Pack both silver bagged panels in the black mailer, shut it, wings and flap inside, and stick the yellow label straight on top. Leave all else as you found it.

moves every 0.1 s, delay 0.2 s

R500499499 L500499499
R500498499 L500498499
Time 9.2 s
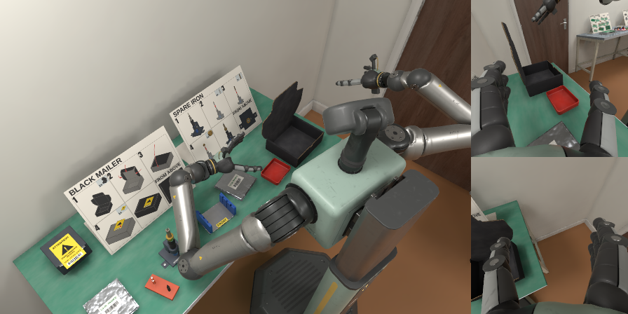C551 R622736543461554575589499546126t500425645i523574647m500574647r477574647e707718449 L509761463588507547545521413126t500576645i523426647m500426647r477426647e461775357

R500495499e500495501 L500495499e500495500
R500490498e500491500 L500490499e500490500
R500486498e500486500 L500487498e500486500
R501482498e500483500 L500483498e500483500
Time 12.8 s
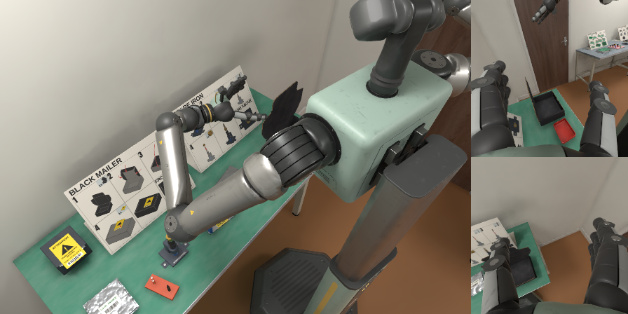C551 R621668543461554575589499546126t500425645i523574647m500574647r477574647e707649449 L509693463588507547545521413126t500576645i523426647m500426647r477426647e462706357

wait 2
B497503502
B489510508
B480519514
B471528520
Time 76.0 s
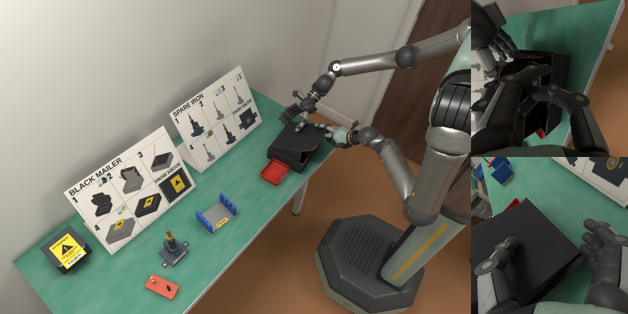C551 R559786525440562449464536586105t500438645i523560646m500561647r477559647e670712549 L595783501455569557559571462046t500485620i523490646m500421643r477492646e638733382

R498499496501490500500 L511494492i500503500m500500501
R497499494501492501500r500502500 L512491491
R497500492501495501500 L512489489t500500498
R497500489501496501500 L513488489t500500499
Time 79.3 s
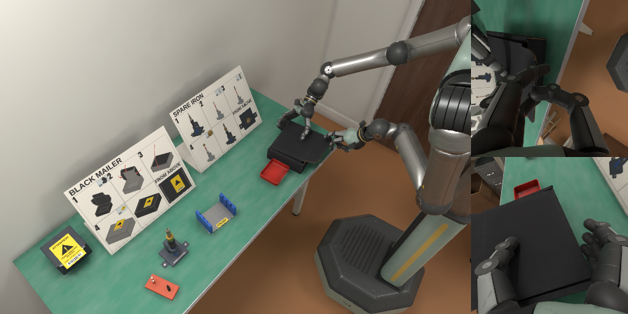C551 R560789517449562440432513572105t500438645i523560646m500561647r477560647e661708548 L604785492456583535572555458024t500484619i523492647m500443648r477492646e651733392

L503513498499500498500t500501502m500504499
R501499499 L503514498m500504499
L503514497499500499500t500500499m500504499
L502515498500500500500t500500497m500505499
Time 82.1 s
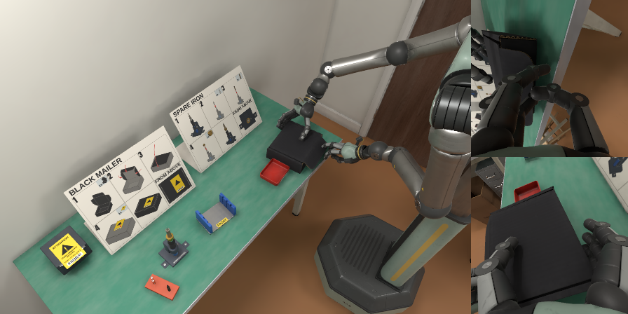C551 R560789517449561440433515573104t500439645i523560646m500561647r477561646e660708547 L601802494440566545557575467018t500484620i523492647m500449648r477492646e649733389

R500499499499502499500r500494501 L496501502502501502500m500507500
R500499498498502498500 L494502503503500504500m500505499
R500498498498503497500 L492502504505500507500m500503498
R499497499497504496500 L491501506506500509500m500501498
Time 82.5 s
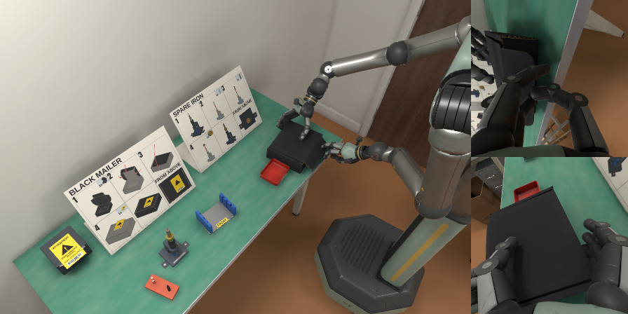C551 R559789517449561440434517573104t500439645i523560646m500561647r477561646e660708547 L601802494438563547555578469015t500484619i523492647m500451647r477492646e648733389

R498497499496505495500 L491500506506500510500t500500501m500497499
R497496498495506494500r500493502 L491497506507500511500m500493500r500498501
R497496497494506494500 L491493505507500511500i500495500m500496501r500494503
R498496497495506494500 L492491505507500510500t500500501i500491501m500499501r500491504
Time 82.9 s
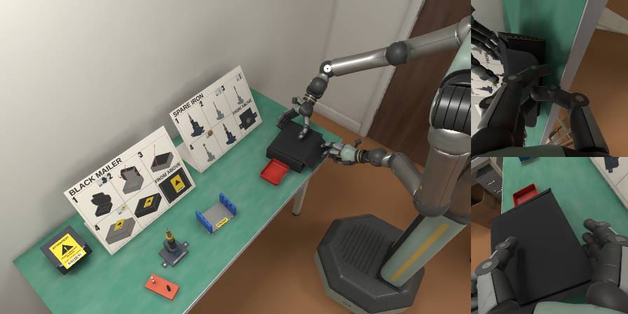C551 R558788518449562440440524576104t500439645i523560646m500561647r477562646e659708546 L598802496430549552543587476014t500484619i523495646m500453645r477496645e648734392

R499497497496505495500r500490502 L492491505506500508500t500500502i500490502r500489504
R499498496496504496500r500489502 L494493504504500506500i500488504r500487505
Rr500489502 Lt500500499i500491504r500488504
R501499496r500489502 L497497502501500501500
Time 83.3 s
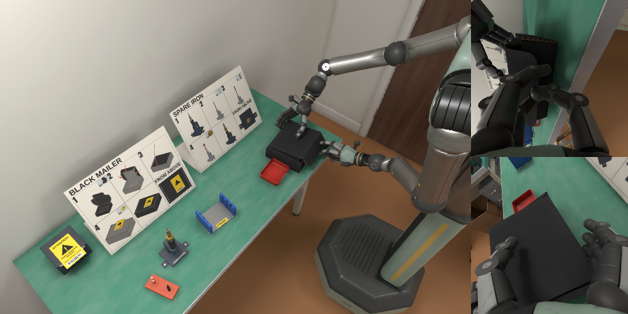C551 R556786518449562440448534579104t500439645i523560646m500561647r477563646e657707545 L595799498424534556530594484018t500484621i523489646m500449646r477491647e648734395

Rr500488502
hold
Rr500488502 L498498501
Rr500488502
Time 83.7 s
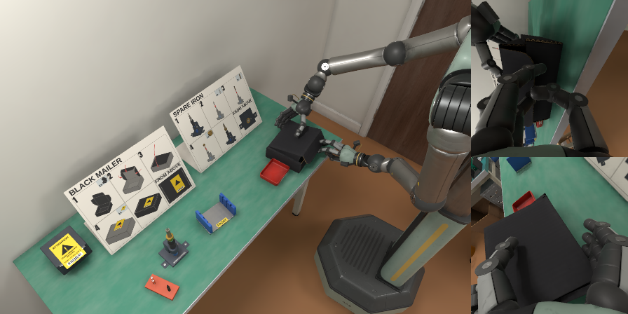C551 R556786518449562440449534579104t500439645i523560646m500561647r477562646e657707545 L595799498424532556529594485020t500484619i523486649m500447646r477486649e647734395

Rr500488502
R502499496499502499500r500488502 L496496502500500501500
R501498497498503498500r500488502 L495493503501500502500
R500498497497503496500r500487502 L492489505503499504500t500500502i500498501m500505501
R498497497496504495500 L491487506503499505500i500501500m500509501r500497500
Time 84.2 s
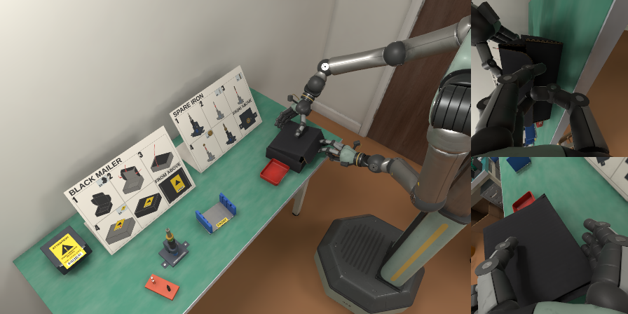C551 R556786518448562440450535579104t500439645i523560646m500561647r477561646e658707545 L594798498423530557527595486020t500484619i523485649m500446646r477486649e647734395

R498497497496505495500 L490486507503500505500i500502500m500512502r500499500
R498497497496505495500 L489486507503500505500t500500499i500503499m500513501r500501499
R499497497496505496500 L489488507503500504500t500500498i500503499m500513501r500502500
R499497497496504496500 L490490506502500503500m500513500r500502499
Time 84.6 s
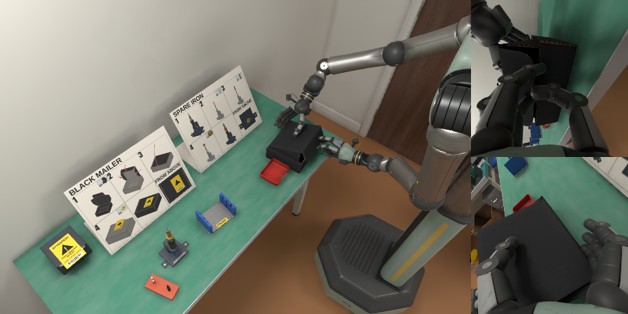C551 R555786518449562440457541580104t500439645i523560646m500561647r477560646e655706544 L592793500421522558521597491018t500484621i523487649m500449646r477487648e646734397

R500498497497503497500 L491492505499500499500
L493494504496500494500m500492500r500501499
R503500496500500501500 L497497502492500488500m500486499
R504500495502498502500r500489502 L501498499488500483500t500500501e492500486
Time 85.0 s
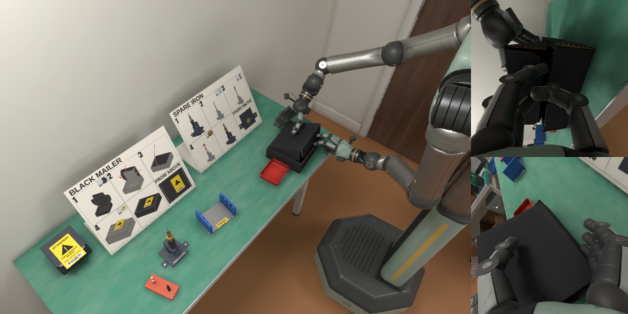C551 R554785519449562440462546580104t500439645i523560646m500561647r477559647e655706544 L588790502421521558520598492008t500484619i523489648m500459646r477489647e645734397

R505501495503496503500r500490502 L504499497487500480500m500487499
R506502496504495505500 L506500496487500480500t500500501m500493500
R507503496505494506500 L506502496488501482500t500500502m500499502
R508504496506493506500t500499500r500493501 L505503496490500485500m500505503r500502499
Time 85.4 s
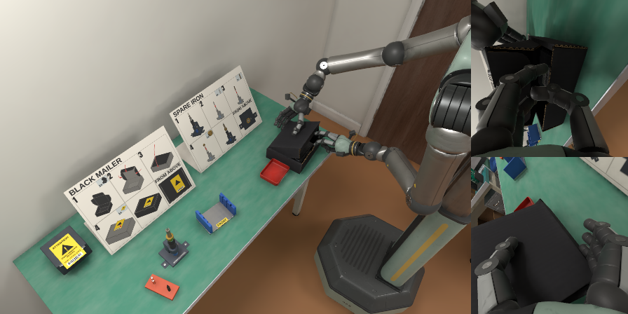C551 R555785518449561440456541580104t500439645i523560646m500561647r477557647e656707545 L590791501429548552543587477021t500484620i523489648m500445645r477490647e644734392

R508504496506493506500 L505506496493500488500m500507503
R507504497505494506500r500494501 L505509496495500491500t500500499m500507502
R506504497504495504500r500494500 L504509497496500494500t500500498
R505503497503497503500r500495500 L502508498497500496500m500495498
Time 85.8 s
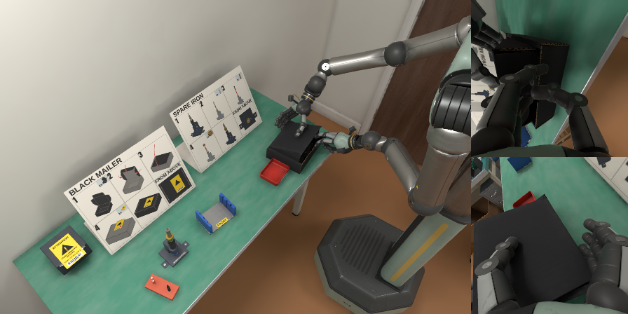C551 R557787517448561440444529578104t500438645i523560646m500561647r477557648e659708546 L593792499441567545558574466010t500484621i523489648m500457648r477476650e645734392

R504503498502498501500 L500507499
hold
Rr500495500
hold
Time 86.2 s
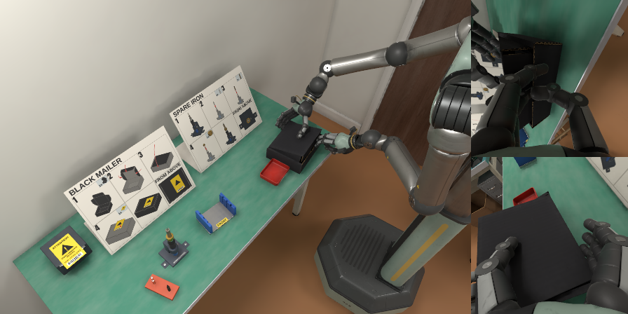C551 R558787517448561440441525577104t500438645i523560646m500561647r477558647e659708546 L594793499441569543559573465007t500484619i523489648m500460647r477471650e645734393

Rr500496501 Lr500517497
Rr500496501 L500503498m500497500r500507499
L502500497m500499500r500499500
Rt500499500 L504495495t500501500i500499500
R503501499501499501500 L506488492i500498500m500498500
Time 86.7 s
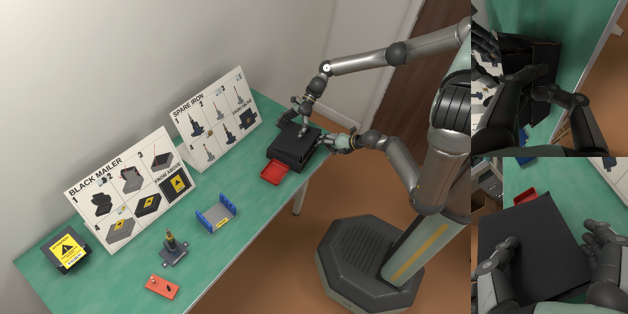C551 R558787517449561440441526577105t500438645i523560646m500561647r477559647e659708546 L595793498442570543560572464007t500485618i523489648m500460646r477470651e646734392

R504501499502498502500r500497500 L508483486t500509511i500495500m500497501r500501499
R505502498504497504500 L508480480t500519518i500491499m500494500r500501497
R505504498506495506500r500498500 L503478476t500524520m500495500r500504497
R506505500507493507500r500499500 L496476473501500501500t500523515m500498499r500505497
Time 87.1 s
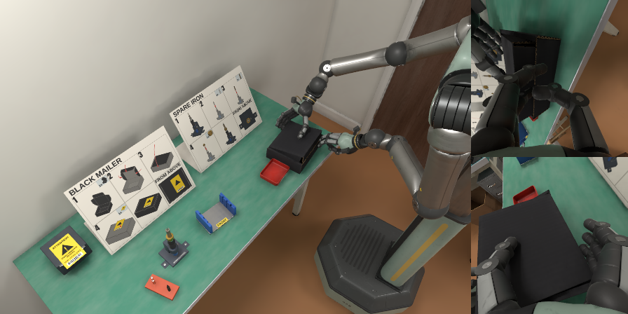C551 R558788517448561440438522576105t500438645i523560646m500561647r477558647e661708547 L597787493443570543561571464017t500491627i523485648m500457647r477471649e648733386

R505505501506493507500e502497505 L485473473503499502500t500521511r500505499e489494472
R505505500506494507500r500499500 L474469473504498503500m500502500r500505499e482494471
R504504500506495506500t500501500 L466466473504498504500t500510503r500504500
R504504500505495505500r500500501 L463466473504498504500t500505500m500503501r500503500
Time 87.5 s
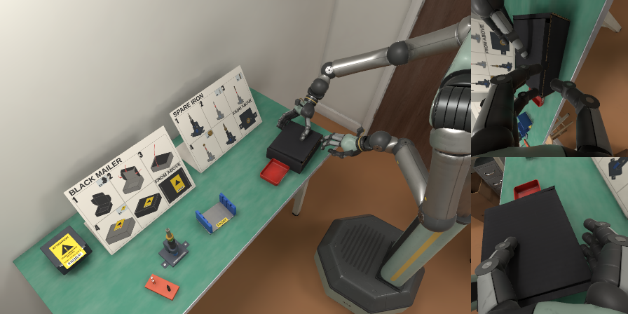C551 R560790517448561441429508570105t500438645i523560646m500561647r477558647e662708548 L591775481441567545560573468044t500516645i523480647m500455646r477477647e644730373

R504503500504495504500r500501500 L464467474504498504500m500503500
R504502501504496504500r500502500 L463465474505498504500t500502500m500503500
R504503502503498503500 L463465474505499504500m500503500
R504503503 L464466474505499504500m500503500
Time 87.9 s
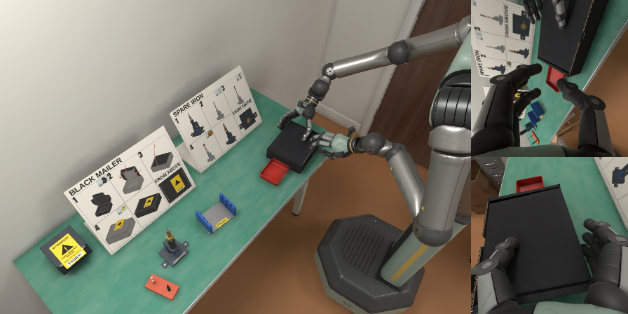C551 R561790517448561440425500566105t500438645i523560646m500561647r477559647e663708549 L572758467436560548556579475045t500521645i523480647m500458646r477480647e633725360

R503495505502500500500 L464466475505498505500m500504500e462472467
R503484509501501499500 L464466475504498505500
R504469513500504499500 L464465475504498504500m500503500
R509459518500508499500 L466467475504498504500m500503500
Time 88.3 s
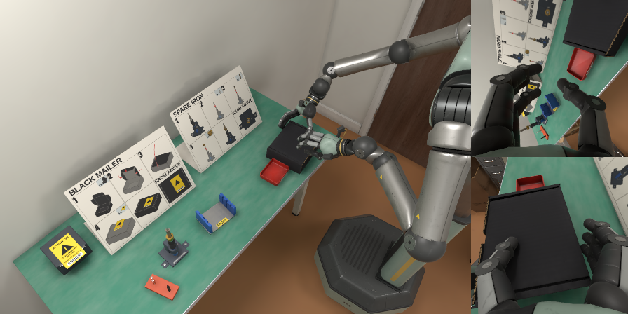C551 R562787519448562441425500566104t500438645i523560646m500561647r477560647e665707551 L557745458432553550552584481042t500522645i523480647m500461647r477480647e617712344

R517454523502512500500 L472471479504499504500m500504500
R524455527505514502500 L480478485503499503500
R528456530507515503500e554491522 L489487491502499501500m500504500
R528457530508515503500e550486520 L497494497
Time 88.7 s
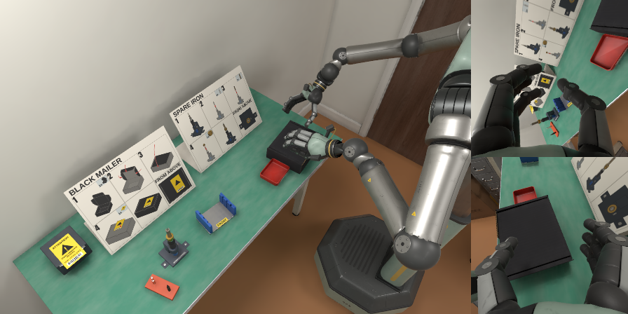C551 R568769529439564453437497578104t500438645i523560646m500561647r477560647e685706561 L544733448428547551548587487039t500522645i523480647m500465647r477480647e602692333

R528457530508516503500 Lm500503500
R527458528508515503500 Lm500503500
R527458528508515503500 Lm500504500
R528458528508516504500
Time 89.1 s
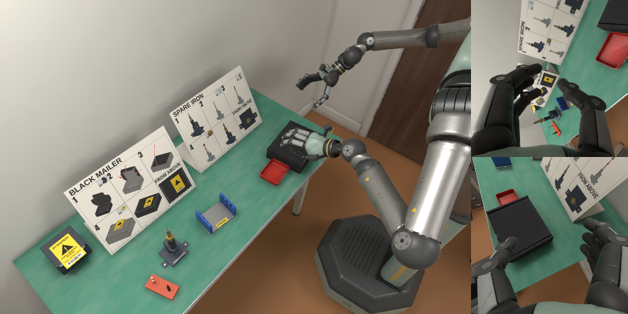C551 R581748544427566481461483590104t500438645i523560646m500561647r477560647e706699569 L543731448428547551548587488035t500522645i523480647m500469647r477480647e599689333

R527459528508515503500 Lm500503500
R526460527507515503500 Lm500503500
R522466524506513503500e521475507 Lm500503500
R517476517505509502500 Lm500504500
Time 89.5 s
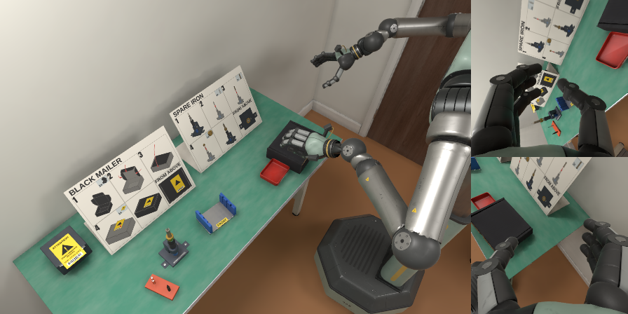C551 R592730557422563506484471594104t500438645i523560646m500561647r477560647e721689573 L543731448428547551548587488032t500522645i523480647m500472647r477480647e599689333

R509485509503505501500
R504494503 Lm500503500
Lm500503500
Lm500503500
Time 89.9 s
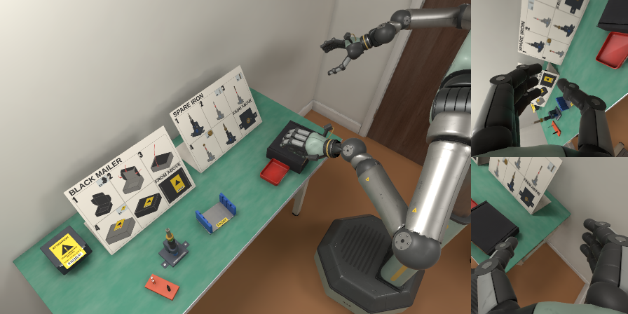C551 R596725561422562513490467594104t500438645i523560646m500561647r477560647e725683574 L543731448428547551548587488028t500522645i523480647m500476647r477480647e600689333

Lm500503500
Lm500503500 B501503500
B503509500
B505516499
B507524499
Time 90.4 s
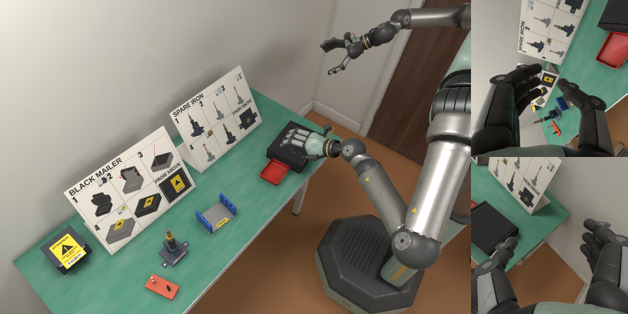C551 R595725561422561513490467594104t500438645i523560646m500561647r477560647e724683573 L543731447428547551548587487025t500522645i523480647m500479647r477480647e598689332

B509532499
R498499496 B511538498
B512544498
B514548498
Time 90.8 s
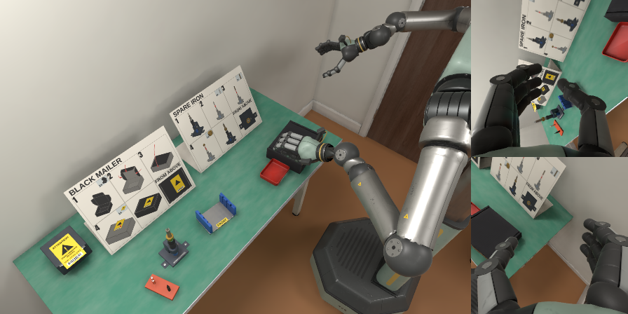C551 R586725554422562513490467594104t500438645i523560646m500561647r477560647e713683565 L533731441428547551548587487024t500522645i523480647m500480647r477480647e587689323

B516554498
B517558498
B517561497
B519565497
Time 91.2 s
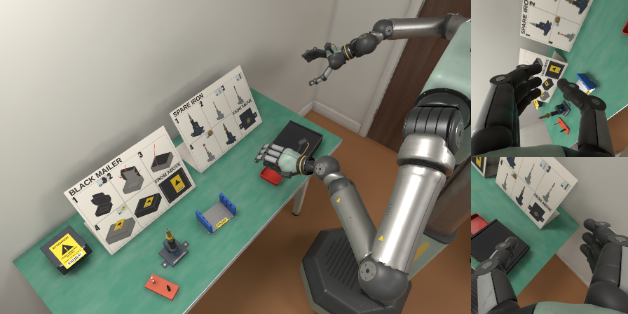C551 R566725538422562514491467594104t500438645i523560646m500561647r477560647e696683549 L513731425429547552548587487024t500522645i523480647m500480647r477480647e567689309

B519565497
B520566498
B520569497
B519566497
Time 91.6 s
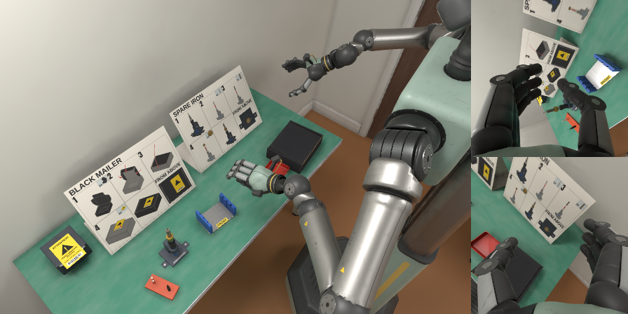C551 R543725520423562515492467594104t500438645i523560646m500561647r477560647e672683530 L488731408429547552548587487024t500522645i523480647m500480647r477480647e542689291

B519565497
B519564498
B518561498
B516557498
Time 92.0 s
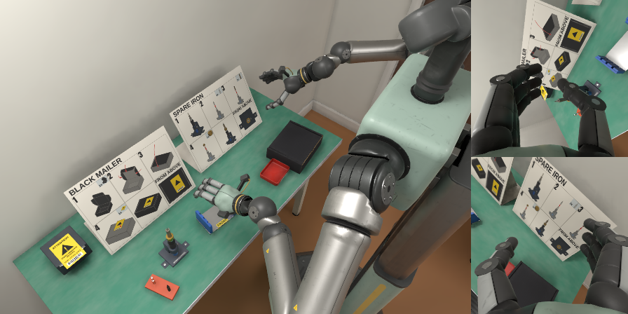C551 R520725502423562516493467594104t500438645i523560646m500561647r477560647e650683512 L464731390430547553548587486024t500522645i523480647m500480647r477480647e517689274

B515551497
B514546498
B512540498
B510535499
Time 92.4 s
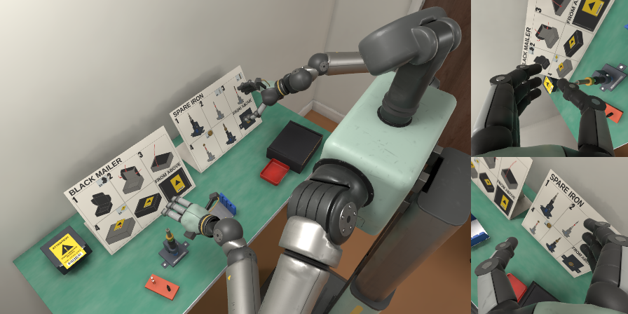C551 R500725488423562516493467594104t500438645i523560646m500561647r477560647e631683497 L444732376430547554548587486024t500522645i523480647m500480647r477480647e497689260

B508528499
B506521499
B504514499
B501506500
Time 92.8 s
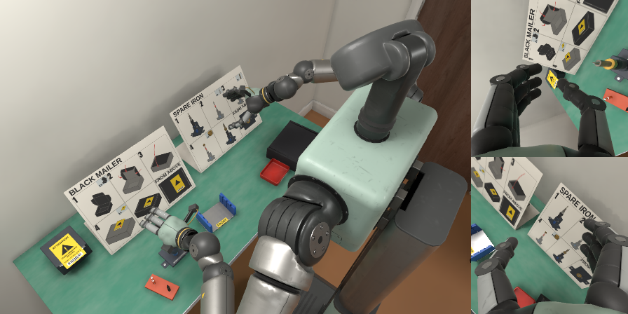C551 R491725481423562516494467594104t500438645i523560646m500561647r477560647e620683489 L434732370430547554548587486024t500522645i523480647m500480647r477480647e485689252

hold
hold
hold
hold
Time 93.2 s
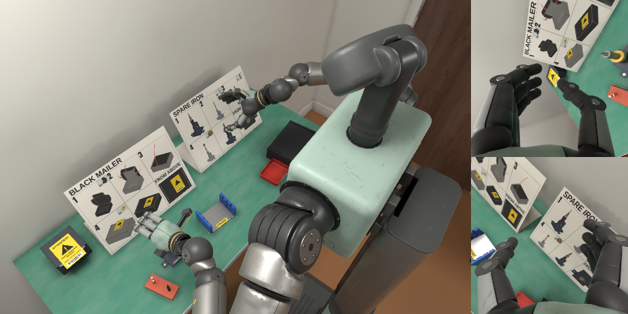C551 R490725480423562516494467594104t500438645i523560646m500561647r477560647e619683488 L433731368430547554548587486024t500522645i523480647m500480647r477480647e484689251

hold
hold
hold
hold
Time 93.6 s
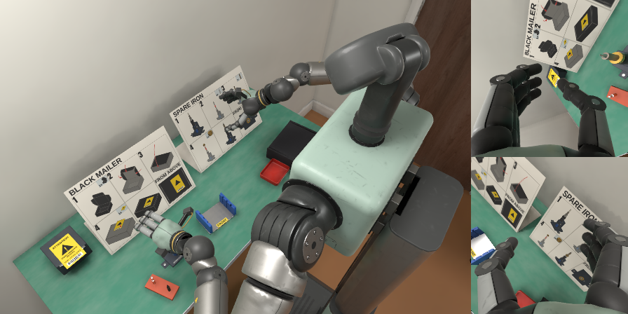C551 R489725479423562516494467594104t500438645i523560646m500561647r477560647e619683488 L432732368430547554548587486024t500522645i523480647m500480647r477480647e484689251

L491507498499501501500
L478517496
L465526495499502501500
L457532493498503502500
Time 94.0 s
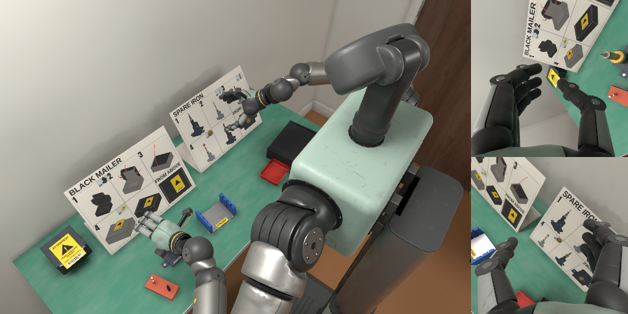C551 R489725480423562516494467594104t500438645i523560646m500561647r477560647e619683488 L429734368430547554547587485024t500522645i523480647m500480647r477480647e482687251

L453535492497504502500
L454535492497504502500
L455535492498503502500
L454536492498503502500
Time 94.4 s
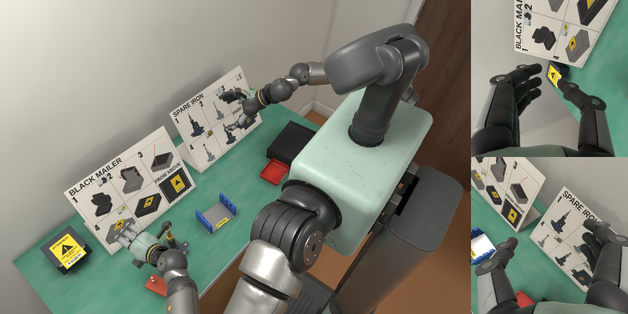C551 R489725480423562516494467594104t500438645i523560646m500561647r477560647e619683488 L407750365431547556543588479024t500522645i523480647m500480647r477480647e478689255

L454535492497503502500
L453536492497504502500
L455536493497504502500
L456534493497503502500
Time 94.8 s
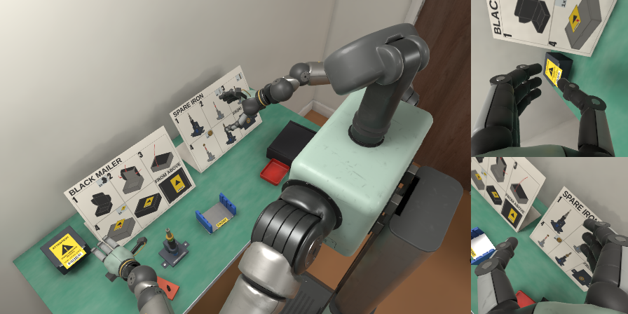C551 R489725480423562516494467594104t500438645i523560646m500561647r477560647e619683488 L389765363432546557539588474024t500522645i523480647m500480647r477480647e475699264

L465527495498502501500
L475519496498502501500
L487510497
hold
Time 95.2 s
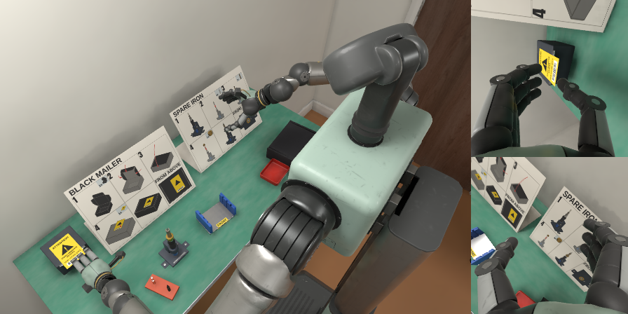C551 R489725480423562516494467594104t500438645i523560646m500561647r477560647e619683488 L371779360434547559535588470024t500522645i523480647m500480647r477480647e470706277

hold
hold
L498505502502499502500
L494511506503499504500
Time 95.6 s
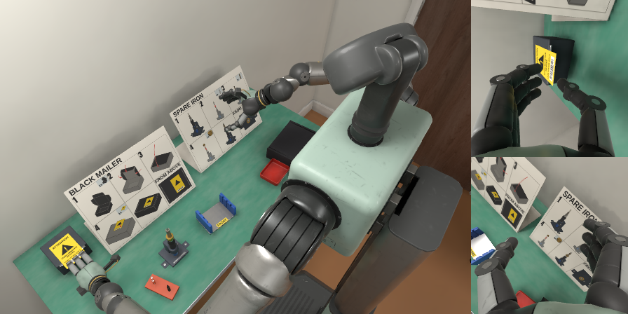C551 R489725479423562516494467594104t500438645i523560646m500561647r477560647e619683488 L369780360434547559535588468024t500522645i523480647m500480647r477480647e470706278

L491514510504499504500
L489514511505499505500
L489511512
L490505510501500502500
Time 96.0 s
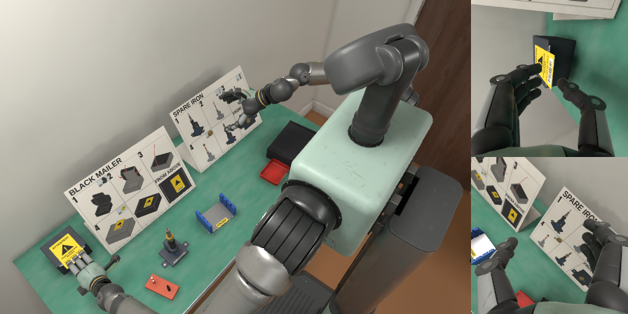C551 R489725480423562516494467594104t500438645i523560646m500561647r477560647e619683488 L365785363431540560530592474024t500522645i523480647m500480647r477480647e470713289

L491502508
L494501505
L497499503
hold
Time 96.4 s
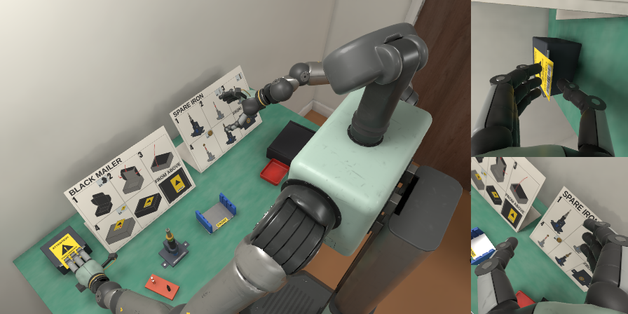C551 R489725480423562516494467594104t500438645i523560646m500561647r477560647e619683488 L361788367430537561528593475024t500522645i523480647m500480647r477480647e467714298

hold
hold
Lt500488500i500506500m500510499r500506500
hold
Lm500510498
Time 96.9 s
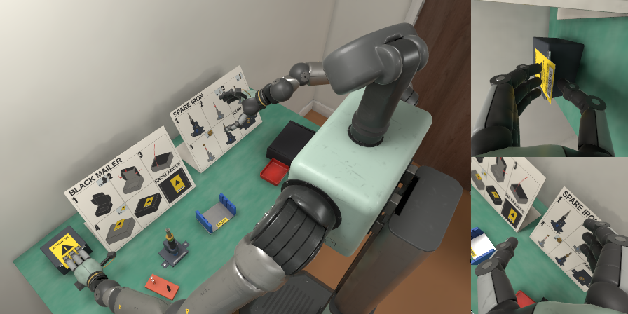C551 R489725480423562516494467594104t500438645i523560646m500561647r477560647e619683488 L360788368430537561528593475021t500520645i523480647m500481646r477481647e467714298

Lm500510498
Lm500509498
hold
Lm500507497
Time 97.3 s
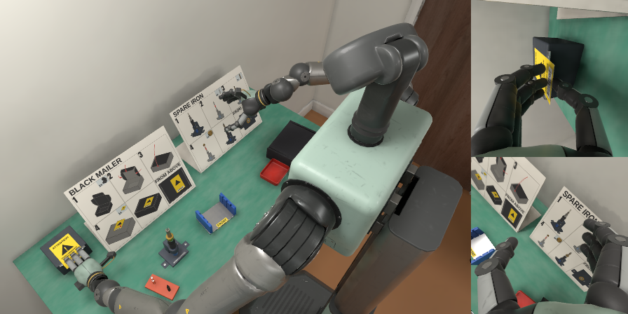C551 R489725480423562516494467594104t500438645i523560646m500561647r477560647e619683488 L360788368430537561528593475000t500511645i523485647m500493645r477485647e467714298

Lt500498499m500510495
L501499499t500496499m500512494
Lt500495498m500513493
Lt500493497
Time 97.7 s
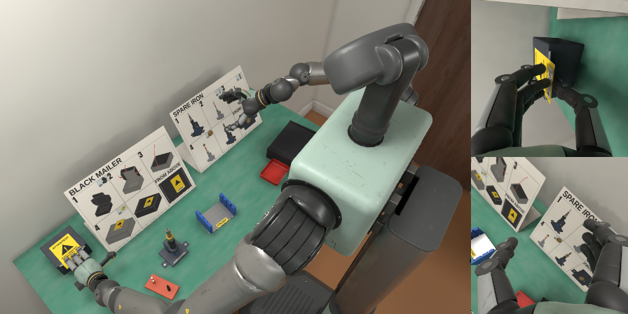C551 R489725480423562516494467594104t500438645i523560646m500561647r477560647e619683488 L360788368430537561528593475000t500511646i523485647m500496644r477486647e467714298

Lt500491496
Lt500490496
L502496498t500489495m500512493
L503491497501500501500t500488495
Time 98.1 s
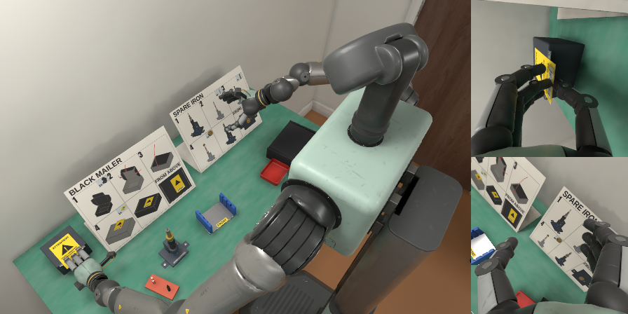C551 R489725480423562516494467594104t500438645i523560646m500561647r477560647e619683488 L360788368430537561528593475000t500511645i523485647m500497643r477486647e467714298

L504484497502500502500
L505477496
L505468497501500501500t500501500m500502499e500489475
L506462498m500503498e499485472
